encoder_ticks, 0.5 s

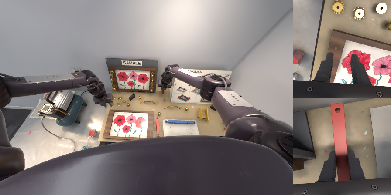R joints 62 22 -87 43 -53 -19 -61, 635 -227 68, 23 -6 -97, -25 -97 0, 19. L joints 91 39 -124 91 -57 0 141, 482 231 144, 0 0 -100, 0 -100 0, 30. Torso joints 946. Base. Camera 126 -8 791, 51 -7 -86, -13 -99 0
2758,2296,1055,2536,1445,1837,1354,19,3079,2495,638,3080,1404,2048,3656,30,946,0,0,2048

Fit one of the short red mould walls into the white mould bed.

2762,2411,1074,2751,1397,1776,1431,0,3080,2496,638,3084,1404,2046,3658,30,946,0,0,2048
